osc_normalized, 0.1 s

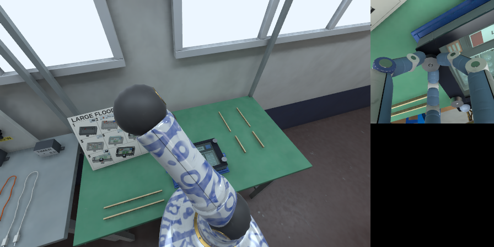R 424 78 882, 0 0 -100, -85 -52 0, 19, tips 0 -19 146, 14 8 144, -13 10 147. Base. Camera 12 129 1604, 61 -19 -77, -29 -96 0

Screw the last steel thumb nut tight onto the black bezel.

[0.002, 0.002, 0.000, 0.001, -0.001, -0.104, 0.95, 0.000, 0.000, 0.000, 0.000, 0.000, 0.000, 0.000, 0.000, 0.000, 0.000, 0.000, 0.000]
